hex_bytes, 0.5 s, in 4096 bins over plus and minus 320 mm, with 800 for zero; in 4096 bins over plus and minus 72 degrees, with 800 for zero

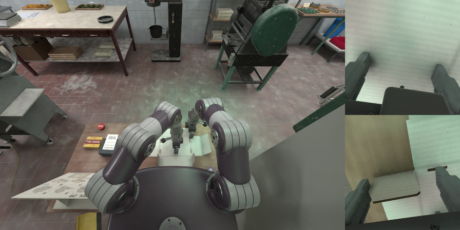R 136 866 468, 1 100 2, 0 2 -100, 92. L 25 896 363, 0 100 0, 0 0 -100, 94. Base. Head 0 54. Camera 911, 0 81 58, 100 0 0

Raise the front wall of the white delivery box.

80289A7657FB7FF7FF0BF800800800800800800000800800800800800
